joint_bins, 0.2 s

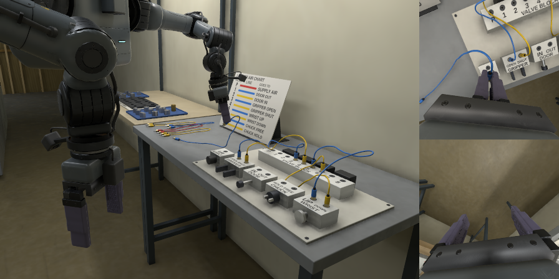R joints -35 97 9 136 -67 -15 136, 261 -383 157, 0 0 -100, 0 100 0, 94. L joints 79 73 -96 135 -76 -26 -19, 352 325 177, 23 5 -97, 21 -98 0, 11. Torso joints 573. Base. Camera 549 -805 456, -21 93 -30, 97 23 1

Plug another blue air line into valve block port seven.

128 128 128 128 128 128 128 255 127 102 131 116 127 107 139 0 128 128 128 128
